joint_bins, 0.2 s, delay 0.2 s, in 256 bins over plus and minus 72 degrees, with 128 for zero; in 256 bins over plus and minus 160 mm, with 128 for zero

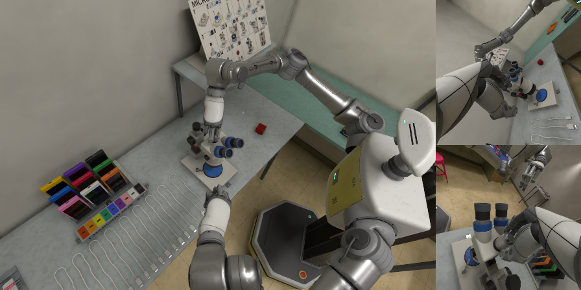R joints 98 43 -64 83 125 -76 -42, 643 2 314, 4 0 -100, -25 97 -1, 41, tips 14 22 134, 26 79 135, 7 79 135, -11 44 71. L joints 37 61 12 117 117 -81 -40, 548 279 339, 37 -40 -84, 6 91 -41, 48, tips 13 -19 134, 25 -83 135, 7 -83 135, -11 -44 71. Torso joints 680. Base. Camera 501 491 995, 13 -54 -83, -94 -34 7

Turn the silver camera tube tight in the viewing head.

128 126 129 125 129 124 123 32 128 132 128 128 127 128 128 126 128 128 128 128 128 128 128 128 128 128 128 117 128 128 128 128 128 128 128 128 128 128 128 128 128 128 128 128
